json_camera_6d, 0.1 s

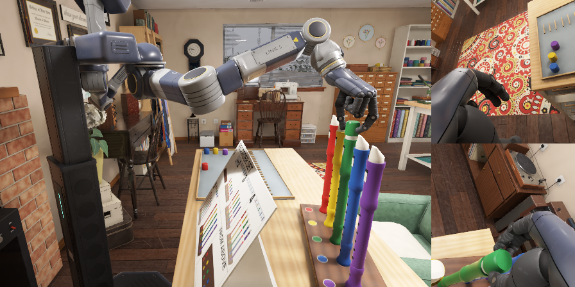R 332 -42 629, 1 96 29, 72 19 -67, 23, tips 15 26 124, 24 65 125, 6 63 126, -10 43 56, -22 42 50. L -298 -250 1428, 0 96 28, -90 13 -42, 50, tips 15 -15 124, 23 -79 126, 7 -79 125, -10 -41 66, -21 -39 59. Base. Camera 496, -1 -96 -29
{"right": {"position": [0.332, -0.042, 0.629], "rotation": [0.697, -0.215, 0.684, 0.717, 0.192, -0.670], "gripper": 0.023, "thumb": [0.015, 0.026, 0.124], "index": [0.024, 0.065, 0.125], "middle": [0.006, 0.063, 0.126], "ring": [-0.010, 0.043, 0.056], "little": [-0.022, 0.042, 0.050]}, "left": {"position": [-0.298, -0.250, 1.428], "rotation": [0.444, 0.252, -0.860, -0.896, 0.130, -0.425], "gripper": 0.050, "thumb": [0.015, -0.015, 0.124], "index": [0.023, -0.079, 0.126], "middle": [0.007, -0.079, 0.125], "ring": [-0.010, -0.041, 0.066], "little": [-0.021, -0.039, 0.059]}, "base": [0.000, 0.000, 0.000]}

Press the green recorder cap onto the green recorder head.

{"right": {"position": [0.332, -0.038, 0.630], "rotation": [0.697, -0.214, 0.685, 0.717, 0.192, -0.670], "gripper": 0.008, "thumb": [0.016, 0.048, 0.117], "index": [0.022, 0.054, 0.122], "middle": [0.006, 0.052, 0.121], "ring": [-0.010, 0.044, 0.055], "little": [-0.022, 0.042, 0.050]}, "left": {"position": [-0.298, -0.250, 1.428], "rotation": [0.444, 0.251, -0.860, -0.896, 0.130, -0.424], "gripper": 0.049, "thumb": [0.015, -0.015, 0.124], "index": [0.023, -0.080, 0.126], "middle": [0.007, -0.079, 0.125], "ring": [-0.010, -0.040, 0.065], "little": [-0.021, -0.039, 0.059]}, "base": [0.000, 0.000, 0.000]}
